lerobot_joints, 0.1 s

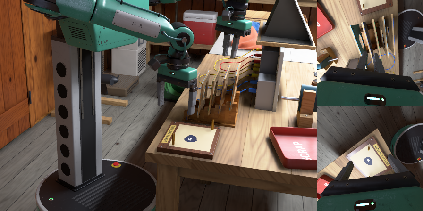R joints 107 44 -118 101 99 -72 -37, 596 -249 140, 0 0 -100, -100 0 0, 101. L joints 97 26 -89 94 -81 94 -22, 585 67 241, -5 -1 -100, -100 0 5, 20. Torso joints 608. Base. Camera 1295 -1232 612, -57 74 -37, 78 62 4
{"right_j1.pos": 106.6, "right_j2.pos": 44.1, "right_j3.pos": -118.3, "right_j4.pos": 100.9, "right_j5.pos": 98.6, "right_j6.pos": -71.6, "right_j7.pos": -37.3, "right_grip.pos": 92, "left_j1.pos": 96.5, "left_j2.pos": 25.7, "left_j3.pos": -89.4, "left_j4.pos": 94.0, "left_j5.pos": -81.1, "left_j6.pos": 93.7, "left_j7.pos": -21.6, "left_grip.pos": 19, "t1.pos": 607.6, "forward.pos": 0.0, "left.pos": 0.0, "turn_left.pos": 0.0}

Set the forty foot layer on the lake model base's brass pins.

{"right_j1.pos": 103.3, "right_j2.pos": 39.4, "right_j3.pos": -117.1, "right_j4.pos": 97.0, "right_j5.pos": 98.2, "right_j6.pos": -70.4, "right_j7.pos": -45.1, "right_grip.pos": 92, "left_j1.pos": 96.0, "left_j2.pos": 26.1, "left_j3.pos": -90.2, "left_j4.pos": 93.9, "left_j5.pos": -81.2, "left_j6.pos": 92.7, "left_j7.pos": -12.7, "left_grip.pos": 19, "t1.pos": 608.3, "forward.pos": 0.0, "left.pos": 0.0, "turn_left.pos": 0.0}
